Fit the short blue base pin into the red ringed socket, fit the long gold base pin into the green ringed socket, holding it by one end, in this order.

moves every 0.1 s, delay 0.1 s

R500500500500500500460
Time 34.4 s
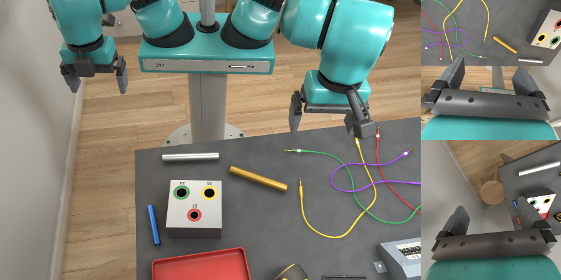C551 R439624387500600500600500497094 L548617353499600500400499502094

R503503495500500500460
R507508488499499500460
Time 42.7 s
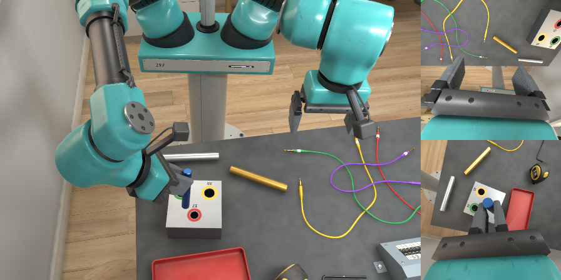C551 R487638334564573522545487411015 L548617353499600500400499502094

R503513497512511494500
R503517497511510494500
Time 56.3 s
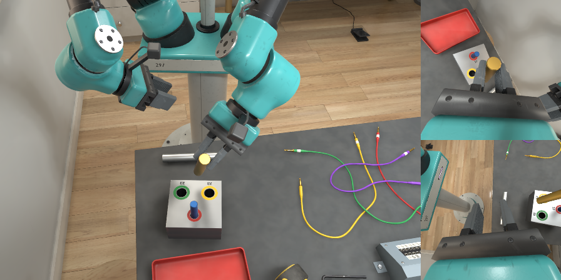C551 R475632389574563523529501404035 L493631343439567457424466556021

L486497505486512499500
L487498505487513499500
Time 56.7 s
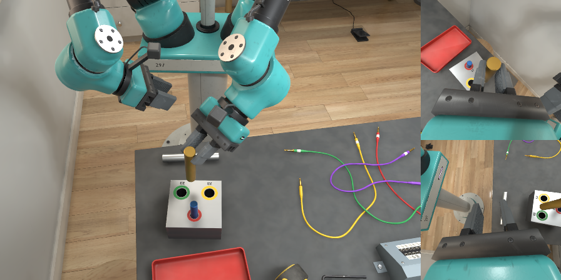C551 R475632389574563523529501404035 L487630345432559456436481574021

L490502506487512499500
L490504505488511499500
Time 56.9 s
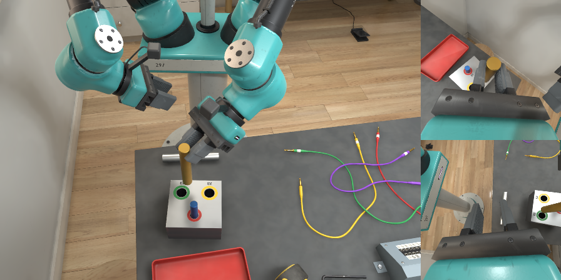C551 R475632389574563523529501404035 L484630347428554457443489581021

L492507503492508500500
L495509501496504500500
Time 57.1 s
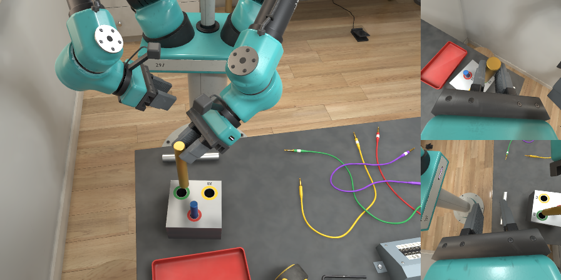C551 R475632389574563523529501404035 L482631348425551458449497586021

L497507500498502500500
L499504500
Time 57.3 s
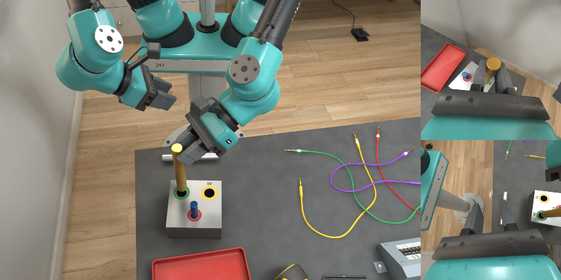C551 R475632389574563523529501404035 L481633348424551458451499587021

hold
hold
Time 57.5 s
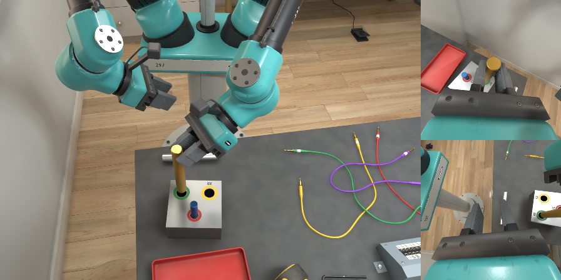C551 R475632389574563523529501404035 L481634348424550459452499588021

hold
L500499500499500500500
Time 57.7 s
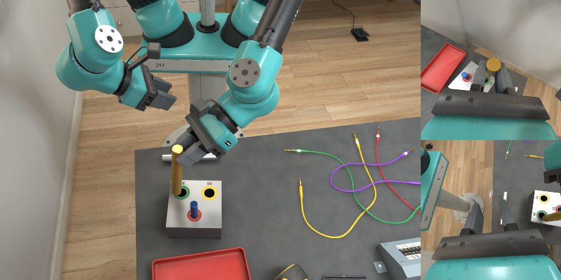C551 R475632389574563523529501404035 L481634348424550459452499588021

hold
L500500500
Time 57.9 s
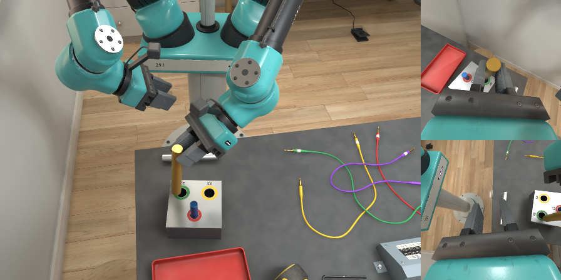C551 R475632389574563523529501404035 L481634348424550458452500588021

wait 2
L500500500502500498500
L500500500503500495500
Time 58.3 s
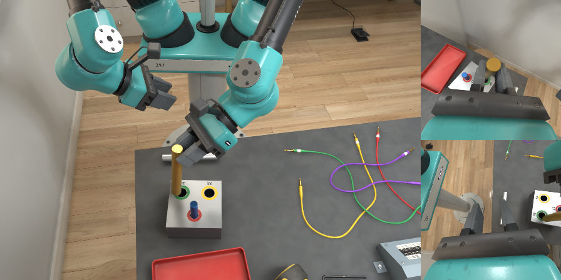C551 R475632389574563523529501404035 L481634348424550458452500587021

L500501500503500495500
L501503500502500496500
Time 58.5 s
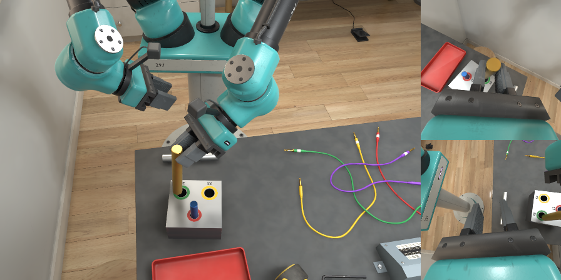C551 R475632389574563523529501404035 L481634348426554460452499588021

L500502500501500497500
L500501500501500498500
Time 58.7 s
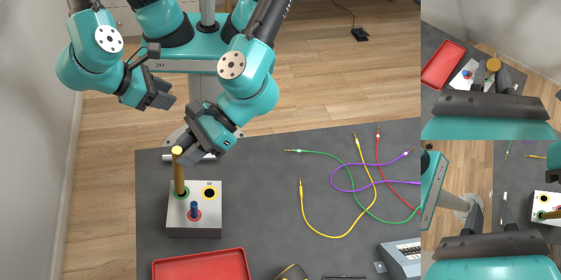C551 R475632389574563523529501404035 L481635348428557461452499588021

hold
hold
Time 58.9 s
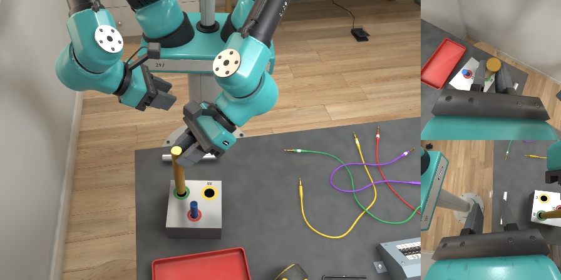C551 R475632389574563523529501404035 L481635348429558461452499588021

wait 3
L500501500
L500503500
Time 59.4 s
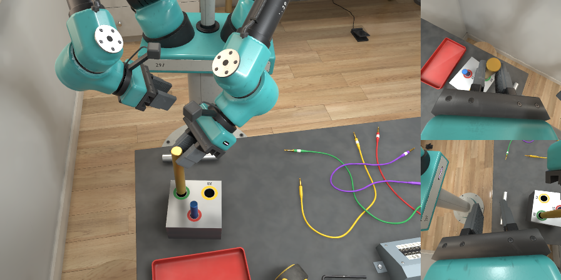C551 R475632389574563523529501404035 L481635348429558461452499588021

L500505500
L500505500
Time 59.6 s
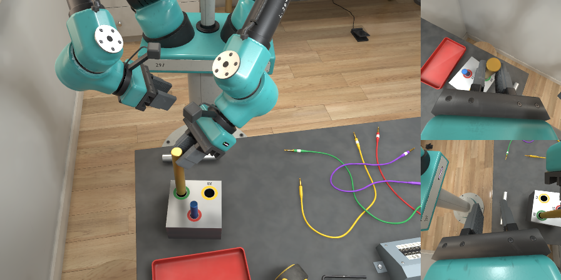C551 R475632389574563523529501404035 L481636348429558461452499588021

L500505500
L500505501
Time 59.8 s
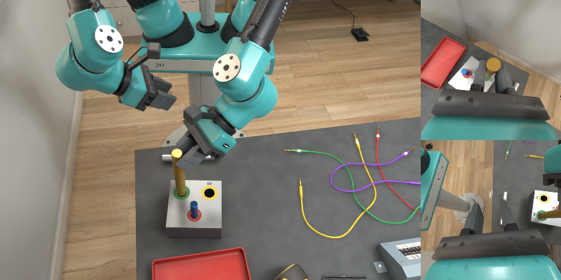C551 R475632389574563523529501404035 L481637348429558461452499588021

L500505501
L500505500
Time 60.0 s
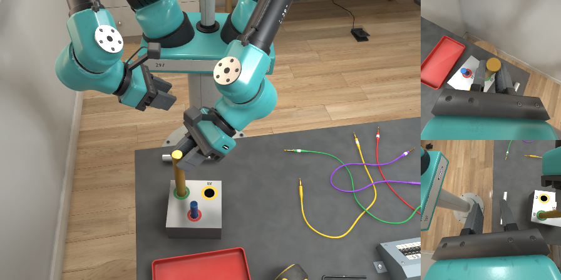C551 R475632389574563523529501404035 L481639348429558461452499588021

L500505500
L500505500
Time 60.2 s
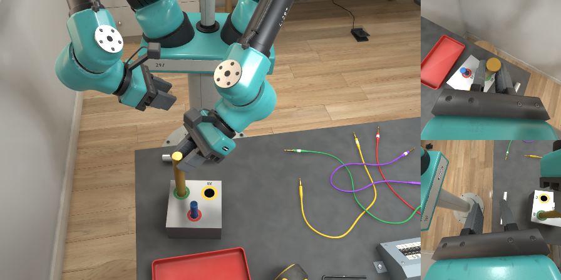C551 R475632389574563523529501404035 L481640348429558461452499588021

L500505500
L500505500
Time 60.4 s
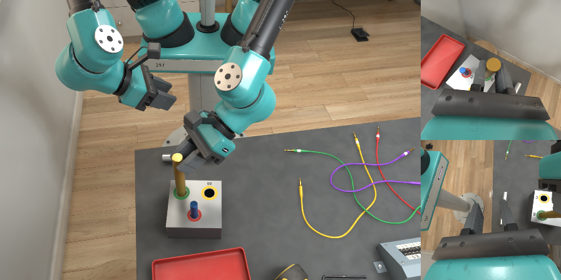C551 R475632389574563523529501404035 L481641348429558461452499588021

L500505500
L500505500
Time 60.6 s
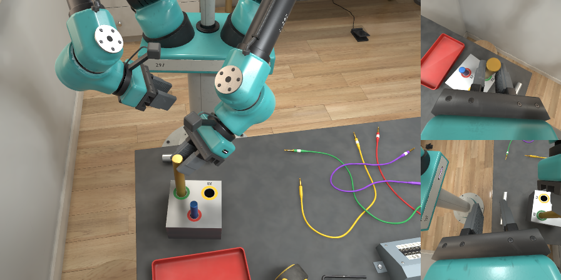C551 R475632389574563523529501404035 L481642348429558461452499588021

L500505500
L500505500
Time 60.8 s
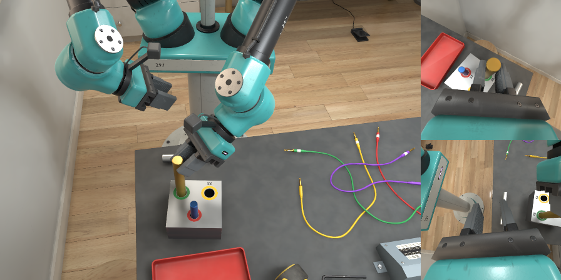C551 R475632389574563523529501404035 L481643348429558461452499588021

L500505500
L500505500
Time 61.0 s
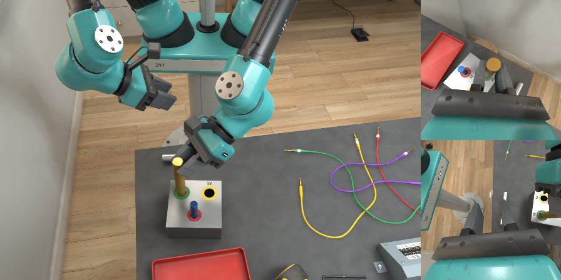C551 R475632389574563523529501404035 L481645348429558461452499588021

L500505500
L500505500
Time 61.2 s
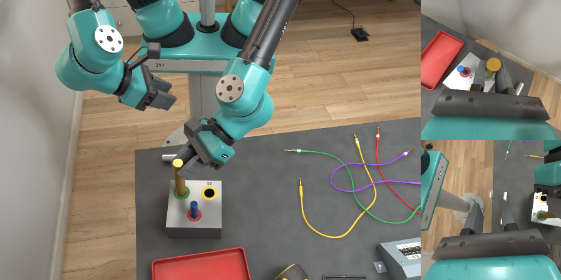C551 R475632389574563523529501404035 L481646348429558461452499588021

L500505500
L500505500
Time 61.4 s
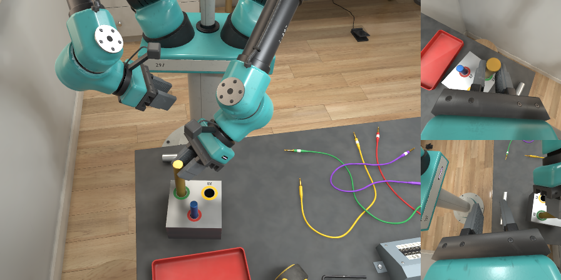C551 R475632389574563523529501404035 L481647348429558461452499588021

L500505500
L500505500
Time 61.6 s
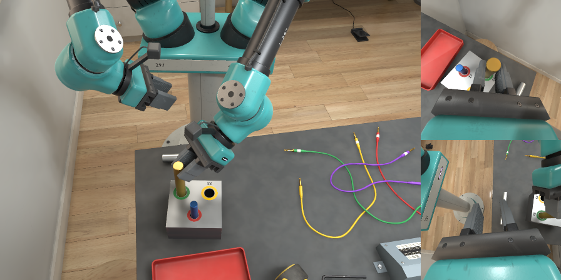C551 R475632389574563523529501404035 L481648348429558461452499588021

L500505500
L500505500
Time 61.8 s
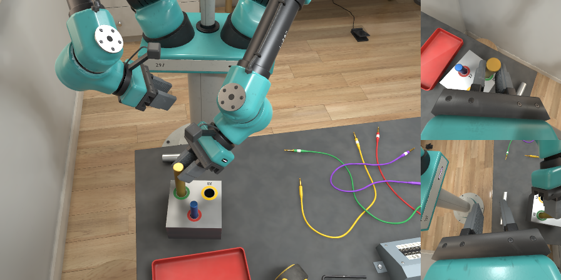C551 R475632389574563523529501404035 L481649348429558461452499588021

L500504500
L500500500
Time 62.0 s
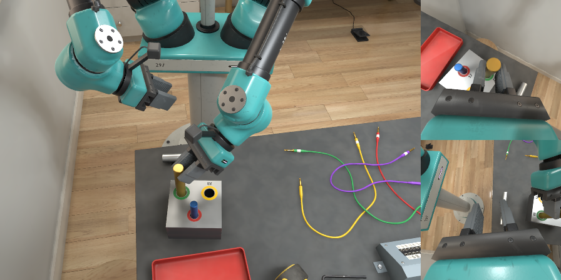C551 R475632389574563523529501404035 L481650348429558461452499588021

hold
hold
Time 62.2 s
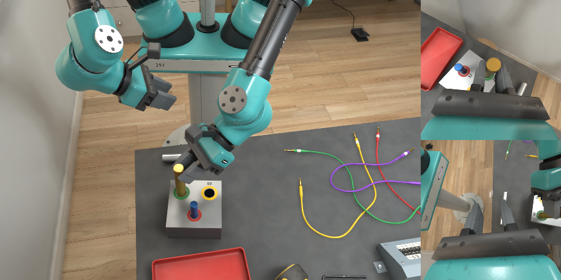C551 R475632389574563523529501404035 L481650348429558461452499588021

hold
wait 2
L500500500500500500519
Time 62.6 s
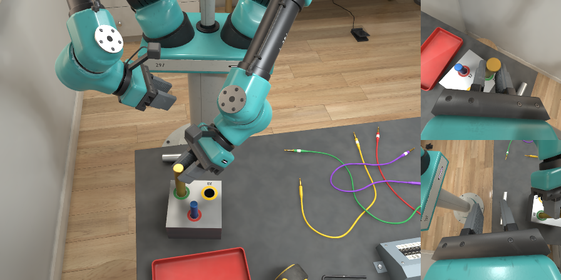C551 R475632389574563523529501404035 L481650348429558461452499588021

hold
hold
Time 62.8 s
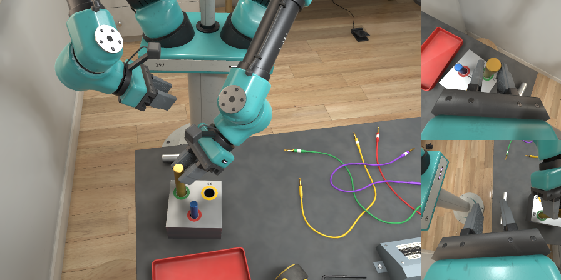C551 R475632389574563523529501404035 L481650348429558461452499588032

hold
L501499501
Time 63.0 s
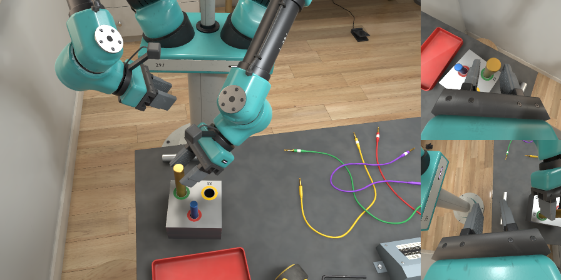C551 R475632389574563523529501404035 L481650348429558461452499588040

L505495503
L511490506
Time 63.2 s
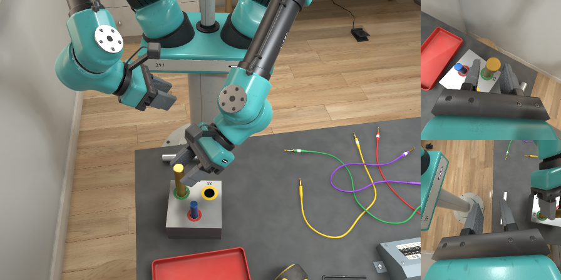C551 R475632389574563523529501404035 L481650348429558461452499588040

L518484510
L524478513
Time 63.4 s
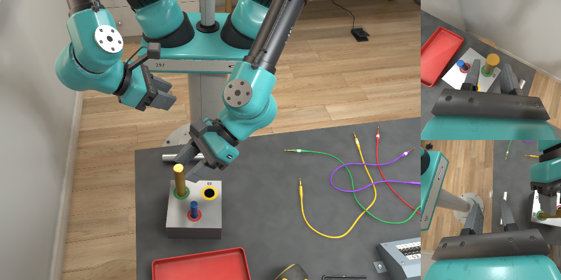C551 R475632389574563523529501404035 L484647350429558461452499588040

L527476514
L526477514
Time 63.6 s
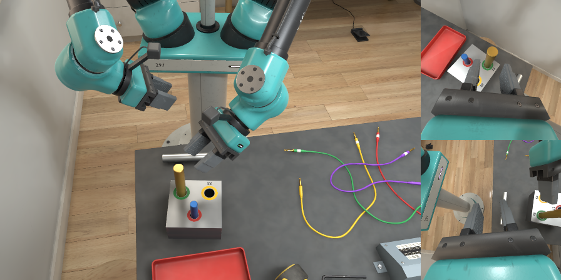C551 R475632389574563523529501404035 L490642353429558461452499588040

L520481511
L514488507
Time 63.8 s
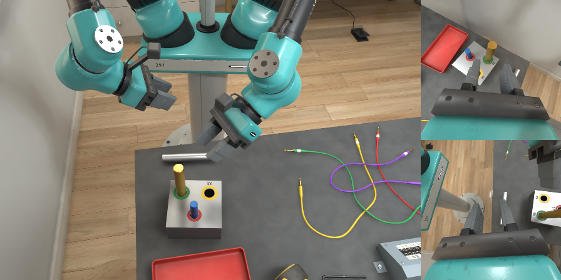C551 R475632389574563523529501404035 L496636356429558461452500588040

L507495504
hold
